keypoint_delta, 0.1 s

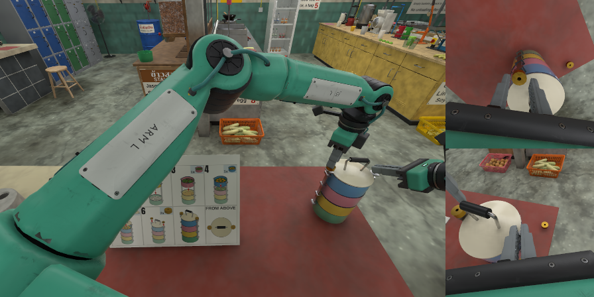R 469 414 409, -36 57 74, 90 0 43, 5. L 334 393 424, -1 100 0, 71 0 71, 30. Base. Camera 643, 0 63 78, 100 0 0

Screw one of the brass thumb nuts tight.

R501500500504501501495501497 L500502500484500511517500489 B500500500
